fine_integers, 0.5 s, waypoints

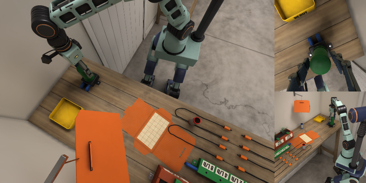R 410 -405 109, 1 0 -100, -34 -94 0, 68. Base. Camera 632 -39 668, -32 -13 -94, -30 95 -3
41030,-40519,10885,30916,-5403,140,6815,0,0,0

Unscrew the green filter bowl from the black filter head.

40969,-40489,10925,30911,-5407,146,4213,-7,3,0
